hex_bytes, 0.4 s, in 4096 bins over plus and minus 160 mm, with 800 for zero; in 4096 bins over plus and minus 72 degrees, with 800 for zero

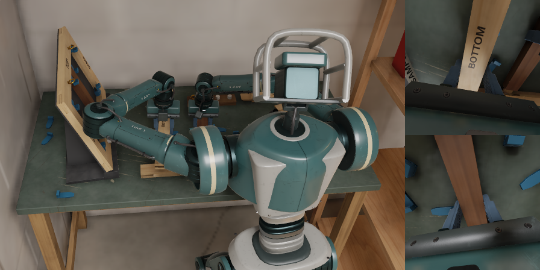R 44 1134 1284, 0 100 0, -100 0 -2, 41. L -96 1076 1204, 0 100 -1, 100 0 0, 42. Base. Camera 1149, 3 67 74, 100 -4 0

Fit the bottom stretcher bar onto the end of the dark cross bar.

828877800800801799B5F800800800800800800B5B800800800
